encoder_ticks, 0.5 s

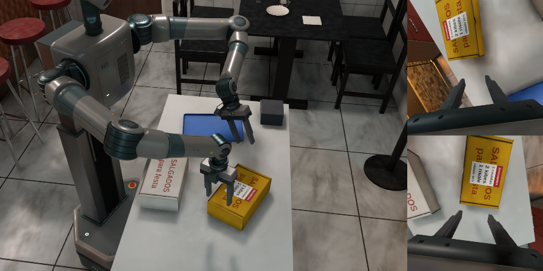R joints 99 22 -121 88 98 -61 -25, 667 -125 163, 5 0 -100, 100 -5 5, 77. L joints 84 45 -104 119 53 -71 -10, 615 207 161, 41 -2 -91, -91 5 -41, 60. Torso joints 810. Base. Camera 1102 -1005 1371, -37 64 -67, 87 50 0
3177,2299,666,3049,3162,1351,1762,77,3009,2559,865,3400,2649,1242,1936,60,810,0,0,2048

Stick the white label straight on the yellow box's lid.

3196,2369,655,3095,3155,1348,1734,77,3009,2559,865,3399,2650,1242,1935,60,809,0,0,2048
